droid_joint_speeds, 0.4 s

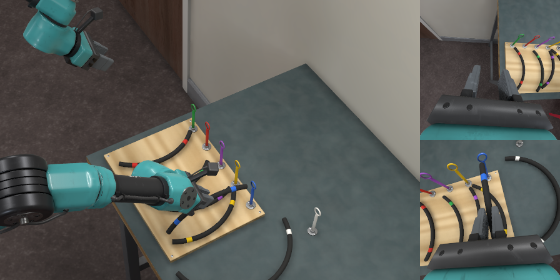R joints 0 43 90 128 -10 30, 755 -165 932, 66 13 -74, 19 -98 0, 11. L joints -4 18 114 93 -23 81, 590 252 1044, 70 10 -70, 14 -99 0, 38. Camera 480 -1092 2328, 19 61 -77, 97 -26 3

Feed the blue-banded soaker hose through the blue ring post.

[0.00, 0.00, 0.00, 0.00, 0.00, 0.00, 1.00, 0.00, 0.00, 0.00, 0.00, 0.00, 0.00, 0.60]
